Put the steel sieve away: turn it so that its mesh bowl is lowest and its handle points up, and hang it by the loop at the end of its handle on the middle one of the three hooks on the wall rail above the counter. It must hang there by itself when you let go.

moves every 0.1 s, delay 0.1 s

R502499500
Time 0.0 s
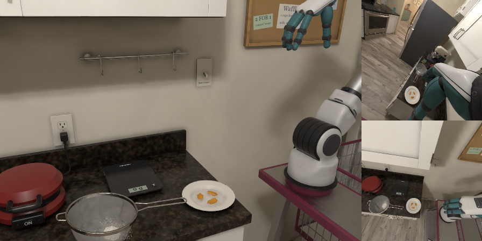C520 R586524453500600500409500459096t515488623i521606624m504606625r487607622e679522510

Rt507504501i500503499m500501500
Rt537527501i501509496m500509499r500504499
Rt558557487i503525486m500522495r499513495
Rt550582467i505530479m500539482r497528485
Rt510587453i505528478m500535479r496531480
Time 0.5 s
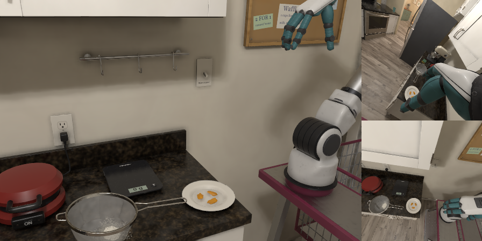C520 R586524453500600500409500459089t552512624i522615620m504617624r487612620e679522510

Rt485561464i503516485r496521484
Rt480532481i501505494
Rt490510494i500497502m501501499r499502498
Ri498480512m501488509r500496504
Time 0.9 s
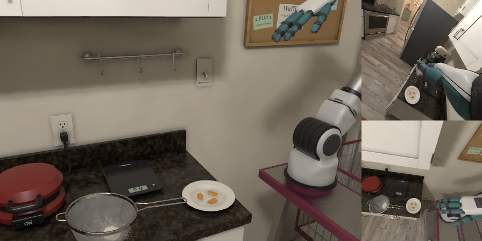C520 R586524453500600500409500459033t563599577i527642600m504651604r483642601e679522510

Rt502498502i497458512m501464516r502477513
Rt501497503i497449502m500447509r503453512
Rt501497502i498462493m500449498r503450503
Rt502498501r502463494
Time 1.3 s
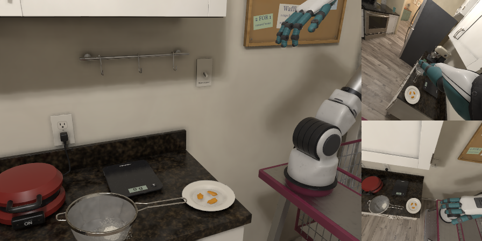C520 R586524453500600500409500459000t561599578i523591611m505605618r485606615e679522510

Rt505496501i500494497
Rt503498501m500496498r501493496
Rt502498501r500497497
R501499499r500498498
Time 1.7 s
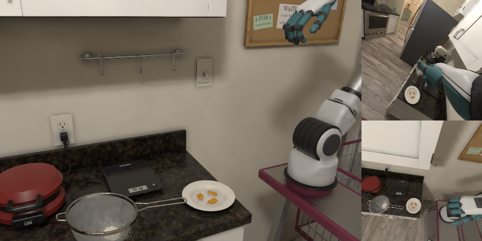C520 R586524453500600500409500459000t564596580i523581605m505585612r487580607e679522510

R499499499
R495499499499502499500
R491500499498503497500e490493501
R487501499498503496500e485490503
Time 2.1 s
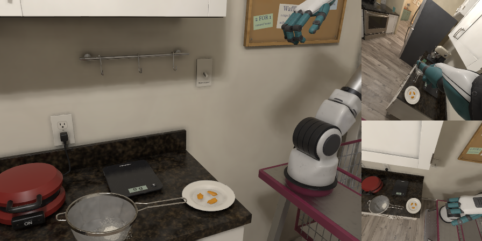C520 R585524452501600499408501460000t564596580i523580605m505584611r487578606e678521509

R483502498497504495500e482488502
R479504497496506494500e479486500
R475506496496507493500e475484499
R472507495497508493500e472483498
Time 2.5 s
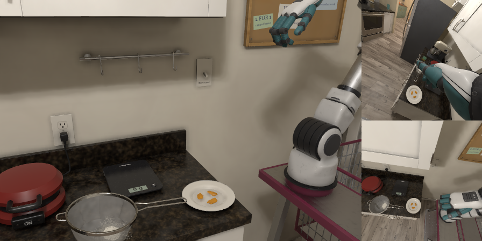C520 R577526451509599494406507467000t564596580i523580605m505584611r487578606e670516510

R468510494497509492500e468482496
R465513492497511491500e464481494
R463516491498512491500e462482492
R460521489498513490500e458482488
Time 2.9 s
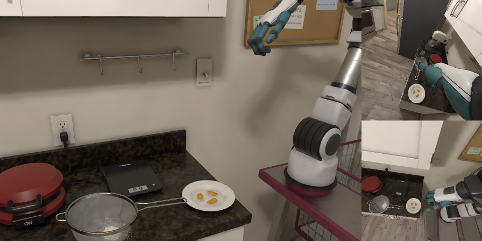C520 R563530449520597488404518479000t564596580i523580605m505584611r487578606e657508508

R459525487499514490500e456483485
R459528485501515490500e454484481
R459532485502516491500e454487477
R459536484503517492500e454489473
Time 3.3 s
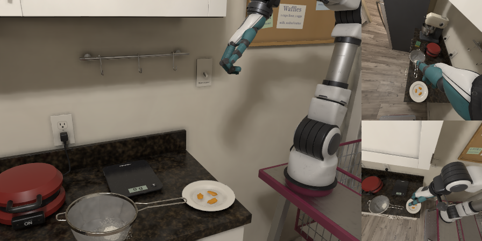C520 R543543442534592481406535502000t564596580i523580605m505584611r487578606e632499499

R460540483504517492500e453492469
R463542483506517494500e455495466
R464546484507518495500e457498461
R467547485508518497500
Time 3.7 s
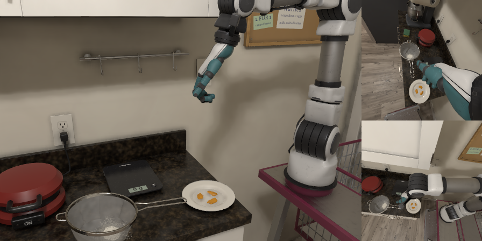C520 R525562435539589478415544529000t564596580i523580605m505584611r487578606e612497483

R468550486510519498500
R471550487511518500500e464510450
R474549488513517502500e469513446
R477546489513516504500e474517446
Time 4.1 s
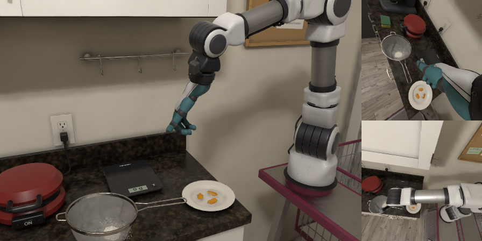C520 R510584429536592482429540558000t564596580i523580605m505584611r487578606e596501461

R479544493513516506500e478520448
R481541494513514508500e483523447
R483537495513512510500e487525448
R484533496513511511500e491528449
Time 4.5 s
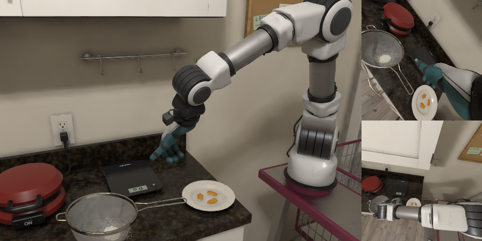C520 R500604426524597493442520579000t564596580i523580605m505584611r487578606e588511438

R485529497513510512500e495530451
R486525497513509513500e498531453
R487521497512507514500e502533455
R489517496511506514500e505532459
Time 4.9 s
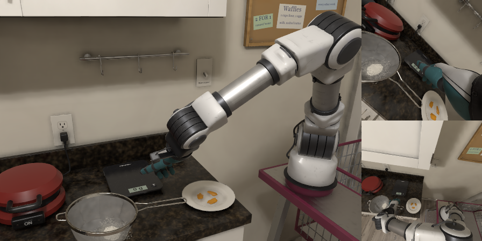C520 R492617425506599510454494588000t564596580i523580605m505584611r487578606e587524418

R490513496510505515500e507532462
R490509496509503514500e508531466
R492506495508502513500e509530470
R493504495507501513500e509528474
